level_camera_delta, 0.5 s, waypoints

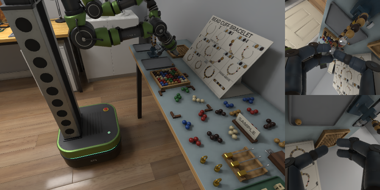R 167 422 947, 18 65 74, -74 -40 54, 15, tips 0 -16 129, 12 15 131, -12 15 130. L 79 350 1048, -2 65 -76, 70 55 45, 1, tips 0 10 130, 12 -11 131, -12 -5 129. Base. Camera 1308, 0 63 77, 100 0 0

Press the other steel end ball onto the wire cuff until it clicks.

R500500500500500500499t500501500i500500500m500500500 L501477553519500499499t500498499i500505498m500499501 B500500500
